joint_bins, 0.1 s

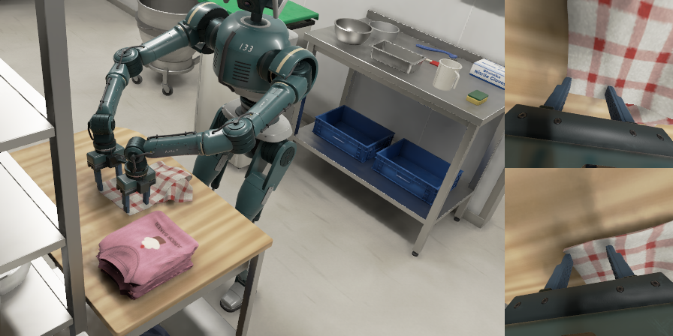R joints 71 11 -90 55 84 -69 -46, 560 -41 820, 1 17 -98, -100 1 0, 59. L joints 74 15 -97 61 82 -74 -43, 548 91 818, -1 0 -100, -100 1 1, 60. Torso joints 424. Base. Camera 1255 1126 1892, -62 -52 -58, -71 69 14

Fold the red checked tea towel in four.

127 129 128 128 127 130 127 129 127 127 128 126 128 129 127 138 128 128 128 128
